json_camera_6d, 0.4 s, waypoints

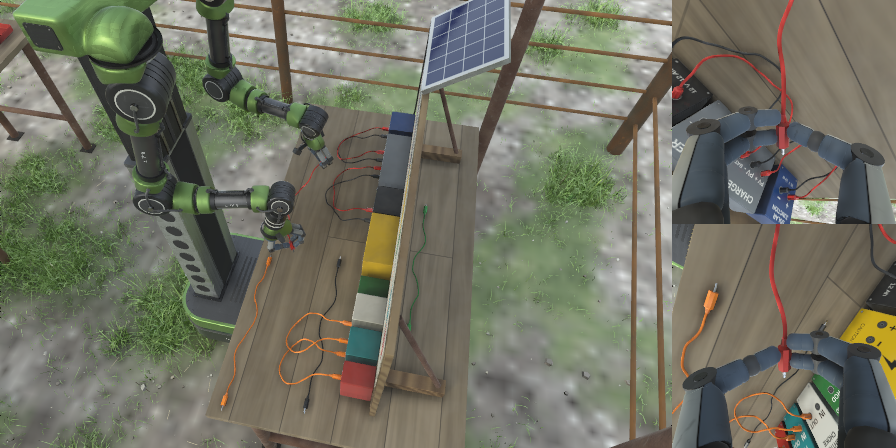R -139 66 1504, 32 45 83, 86 -51 -6, 6, tips 0 -12 127, 12 11 130, -12 12 131. L -46 -217 1697, 28 63 72, -55 -51 66, 6, tips 0 11 127, 12 -11 131, -12 -12 130. Base. Camera 2248, 0 -56 -83
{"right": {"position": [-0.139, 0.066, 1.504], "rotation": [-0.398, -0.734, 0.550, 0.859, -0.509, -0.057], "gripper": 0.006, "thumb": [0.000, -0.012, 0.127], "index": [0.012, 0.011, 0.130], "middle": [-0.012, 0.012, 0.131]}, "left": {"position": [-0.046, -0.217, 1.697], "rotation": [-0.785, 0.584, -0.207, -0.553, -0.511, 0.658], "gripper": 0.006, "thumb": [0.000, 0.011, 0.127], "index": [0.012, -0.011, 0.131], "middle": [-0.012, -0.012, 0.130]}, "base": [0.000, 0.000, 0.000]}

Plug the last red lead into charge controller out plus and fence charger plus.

{"right": {"position": [-0.078, 0.071, 1.508], "rotation": [-0.735, -0.522, 0.432, 0.647, -0.731, 0.218], "gripper": 0.000, "thumb": [0.000, -0.004, 0.124], "index": [0.012, 0.003, 0.126], "middle": [-0.012, 0.004, 0.127]}, "left": {"position": [0.020, -0.192, 1.695], "rotation": [-0.971, 0.237, 0.008, -0.187, -0.784, 0.592], "gripper": 0.000, "thumb": [0.000, 0.004, 0.124], "index": [0.012, -0.004, 0.127], "middle": [-0.012, -0.005, 0.126]}, "base": [0.000, 0.000, 0.000]}
